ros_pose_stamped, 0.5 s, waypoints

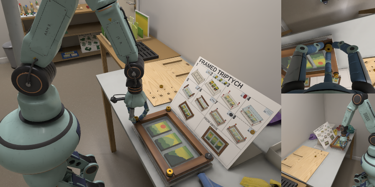R 311 -120 876, 0 0 -100, 69 73 0, 27, tips 0 -22 146, 18 11 147, -18 11 147. Base. Camera 63 -712 1478, 34 73 -59, 91 -42 -1
pose: {position: {x: 0.3107, y: -0.1195, z: 0.8765}, orientation: {x: -0.370, y: -0.929, z: 0.000, w: 0.002}}
gripper: {position: 0.0271}
thumb: {thumb_x: 0.0000, thumb_y: -0.0216, thumb_z: 0.1461}
index: {index_x: 0.0184, index_y: 0.0107, index_z: 0.1467}
middle: {middle_x: -0.0185, middle_y: 0.0112, middle_z: 0.1465}
base: {forward: 0.0000, left: 0.0000, turn_left: 0.000}

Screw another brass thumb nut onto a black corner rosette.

pose: {position: {x: 0.3129, y: -0.1201, z: 0.8764}, orientation: {x: 0.169, y: -0.986, z: 0.001, w: 0.002}}
gripper: {position: 0.0273}
thumb: {thumb_x: 0.0000, thumb_y: -0.0212, thumb_z: 0.1461}
index: {index_x: 0.0181, index_y: 0.0101, index_z: 0.1466}
middle: {middle_x: -0.0185, middle_y: 0.0114, middle_z: 0.1465}
base: {forward: 0.0001, left: 0.0000, turn_left: 0.000}
